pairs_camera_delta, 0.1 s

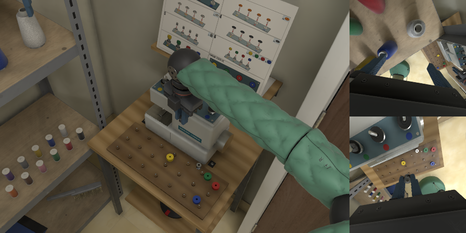R 20 4 954, -2 63 78, 68 58 -45, 16. L -422 -261 785, -2 63 78, 100 -4 6, 110. Camera 1715, 2 -63 -78

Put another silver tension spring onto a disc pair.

R: position x=+16 y=-50 z=+5 rotation rx=+0.4 ry=-2.9 rz=-4.0 grip=-7 | L: position x=+0 y=+0 z=+0 rotation rx=+0.1 ry=+0.0 rz=+0.0
